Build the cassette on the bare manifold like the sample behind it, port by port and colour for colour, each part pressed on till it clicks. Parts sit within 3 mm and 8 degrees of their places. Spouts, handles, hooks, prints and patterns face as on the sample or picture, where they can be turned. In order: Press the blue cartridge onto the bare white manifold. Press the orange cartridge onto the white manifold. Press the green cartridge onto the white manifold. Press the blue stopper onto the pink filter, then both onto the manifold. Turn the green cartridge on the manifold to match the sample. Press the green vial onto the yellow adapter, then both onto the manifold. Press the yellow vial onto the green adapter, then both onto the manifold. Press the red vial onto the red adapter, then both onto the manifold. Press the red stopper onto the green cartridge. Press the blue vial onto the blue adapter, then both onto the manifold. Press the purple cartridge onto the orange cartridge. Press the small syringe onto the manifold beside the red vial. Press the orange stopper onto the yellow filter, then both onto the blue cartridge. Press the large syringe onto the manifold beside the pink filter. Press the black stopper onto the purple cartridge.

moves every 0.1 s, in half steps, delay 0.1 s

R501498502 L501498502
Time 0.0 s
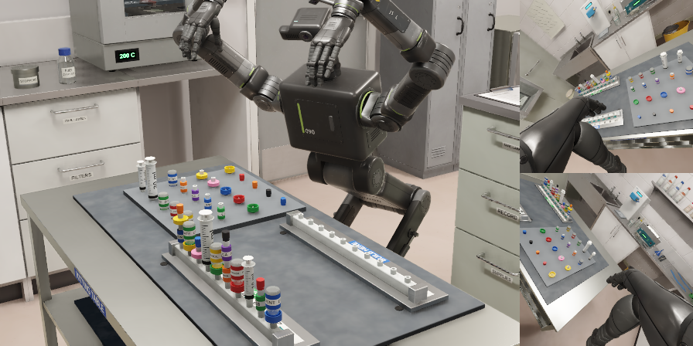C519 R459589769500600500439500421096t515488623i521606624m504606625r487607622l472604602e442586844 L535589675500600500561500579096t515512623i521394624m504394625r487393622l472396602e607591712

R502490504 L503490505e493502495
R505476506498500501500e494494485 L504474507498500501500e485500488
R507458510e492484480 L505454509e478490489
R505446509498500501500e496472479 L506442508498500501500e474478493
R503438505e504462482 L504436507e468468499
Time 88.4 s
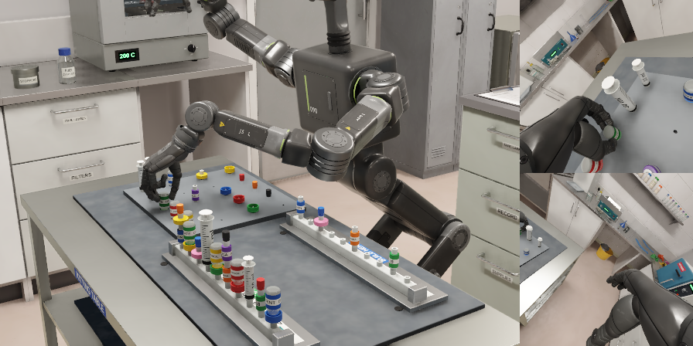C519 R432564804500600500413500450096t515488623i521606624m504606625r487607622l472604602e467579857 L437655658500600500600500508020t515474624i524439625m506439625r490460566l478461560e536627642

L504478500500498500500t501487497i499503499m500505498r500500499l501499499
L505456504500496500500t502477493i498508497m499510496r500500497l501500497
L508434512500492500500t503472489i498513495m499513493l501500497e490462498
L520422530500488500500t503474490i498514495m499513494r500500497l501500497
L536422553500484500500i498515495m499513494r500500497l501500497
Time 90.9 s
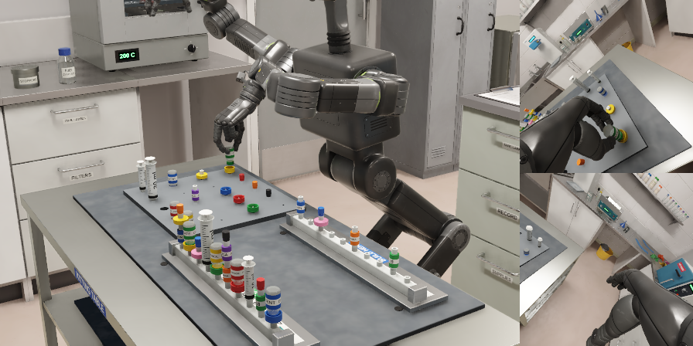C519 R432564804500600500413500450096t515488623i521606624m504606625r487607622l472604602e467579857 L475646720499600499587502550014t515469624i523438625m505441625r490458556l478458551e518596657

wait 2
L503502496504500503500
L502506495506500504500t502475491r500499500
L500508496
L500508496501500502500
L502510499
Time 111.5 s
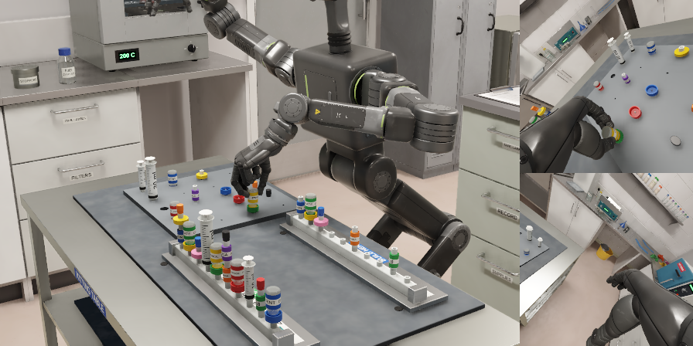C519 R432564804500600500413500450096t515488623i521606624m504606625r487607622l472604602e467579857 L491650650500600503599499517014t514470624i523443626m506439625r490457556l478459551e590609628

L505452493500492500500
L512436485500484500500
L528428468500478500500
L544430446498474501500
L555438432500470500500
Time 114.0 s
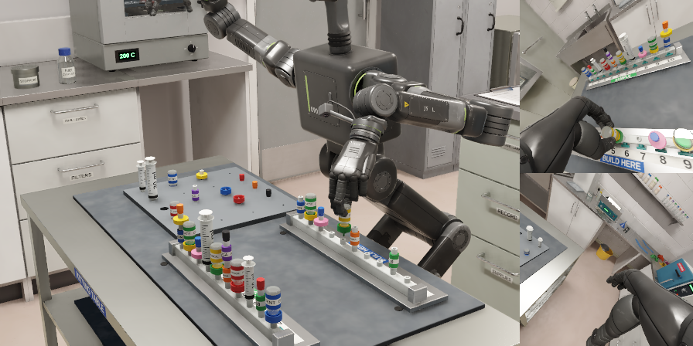C519 R432563803500600500413500450096t515488623i521606624m504606625r487607622l472604602e467579857 L537638591498600502550499586014t514470624i523443626m506439625r490457556l478459551e622609640

hold
Lm499514494
hold
hold
hold
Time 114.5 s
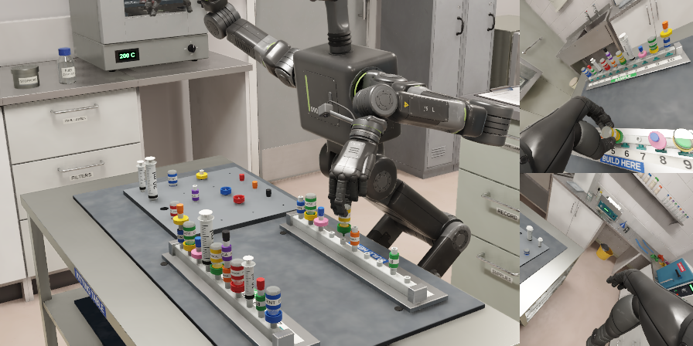C519 R432564803500600500413500450096t515488623i521606624m504606625r487607622l472604602e467579857 L537638591498600502550499586014t514470624i523443626m505439625r490457556l478459551e622609640

L498498501
hold
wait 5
L498500501501498497500
L496504500501494497500
L496506500501494497500
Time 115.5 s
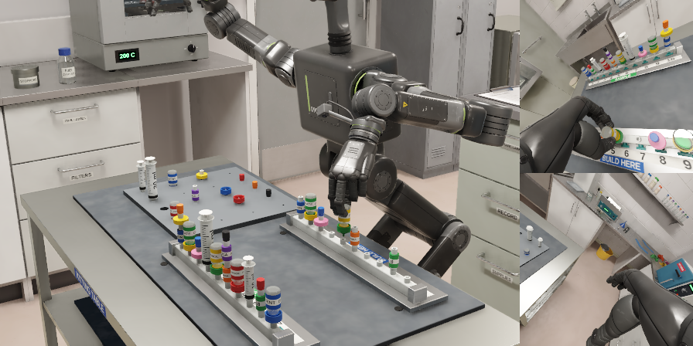C519 R432564804500600500413500450096t515488623i521606624m504606625r487607622l472604602e467579857 L537638591499600502549499587014t514470624i523443626m505439625r490457556l478459551e620609639

L496506502
L499504503
L501506502
L502514499502500499500
L502522499
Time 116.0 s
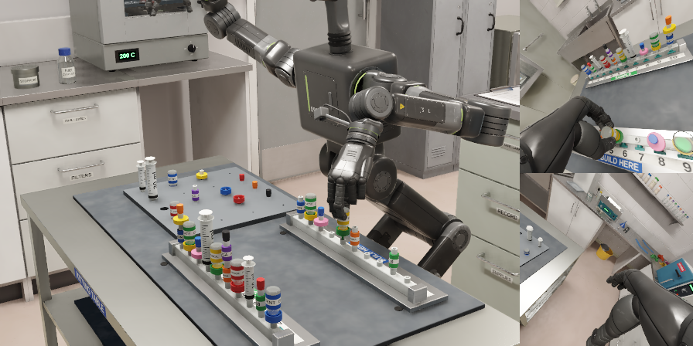C519 R432564804500600500413500450096t515488623i521606624m504606625r487607622l472604602e467579857 L536640591499600503548498588014t514470624i523443626m505439625r490457556l478459551e620609639

L502522499503500496500
hold
hold
hold
L503528496
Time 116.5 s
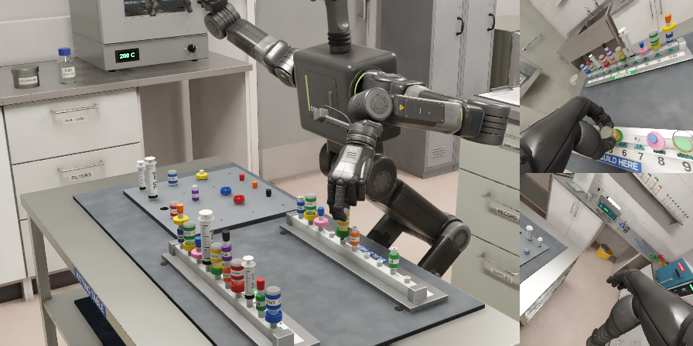C519 R432564804500600500413500450096t515488623i521606624m504606625r487607622l472604602e467579857 L536641591500600503548498588014t514470624i523443626m505439624r490457556l478459551e620609639

L503538496503502496500t504468487i498517493m501514493
L504544495504502495500t505468487m501513494
L504548495
L504540495
hold
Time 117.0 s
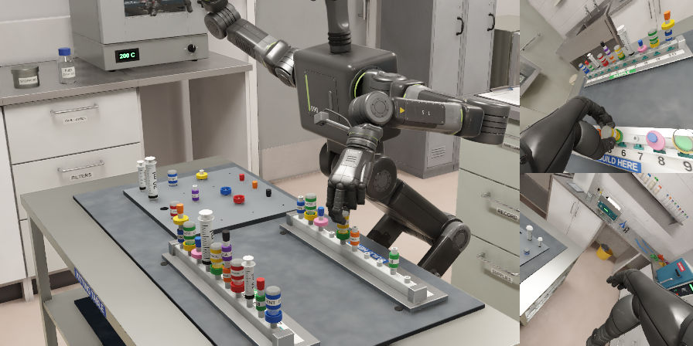C519 R432564805500600500413500450096t515488623i521606624m504606625r487607622l472604602e467579857 L536642591500600503548497587013t514470624i525445625m507439624r490457556l478459551e620609639

hold
L504528498501500497500
L503516501500500500500
L501504502
L498496501500500500500
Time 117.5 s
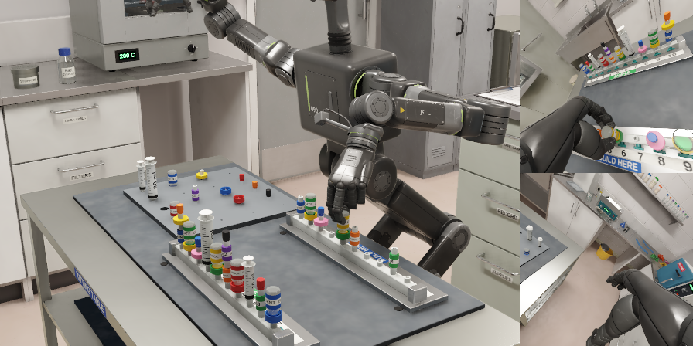C519 R432564804500600500413500450096t515488623i521606624m504606625r487607622l472604602e467579857 L537642591499600503548498587013t514470624i525445625m507439624r490457556l478459551e621609639

L498494501
hold
L499496503t504475492i496512496m499511496
Lt503477492m499510496
Li496512495
Lm499511495
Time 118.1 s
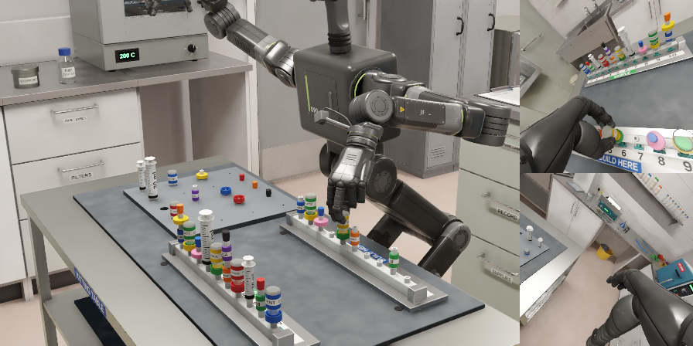C519 R432563803500600500413500450096t515488623i521606624m504606625r487607622l472604602e467579857 L536642591499600503548498587014t514470624i525444626m506438625r490457556l478459551e621609639

hold
L498498501500494500500
L500498500500486500500
L498498501500482500500
L498498501500482500500
Lt506478493m500512495
